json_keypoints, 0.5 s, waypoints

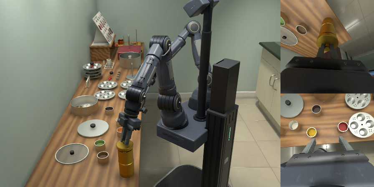R 390 83 146, 43 37 -82, 65 -76 0, 80. L 12 599 189, 4 33 -94, -99 12 0, 19. Base. Camera -790 1336 949, 62 -66 -43, -74 -67 -3
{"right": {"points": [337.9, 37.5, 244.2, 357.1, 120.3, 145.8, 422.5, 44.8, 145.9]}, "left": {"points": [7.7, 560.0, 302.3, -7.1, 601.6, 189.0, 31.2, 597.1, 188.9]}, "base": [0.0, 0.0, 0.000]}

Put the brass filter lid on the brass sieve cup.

{"right": {"points": [337.8, 37.8, 244.2, 357.1, 120.5, 145.8, 422.5, 45.0, 145.9]}, "left": {"points": [8.1, 560.0, 289.0, -1.9, 601.0, 175.7, 26.9, 597.6, 175.7]}, "base": [-0.2, 0.1, 0.000]}
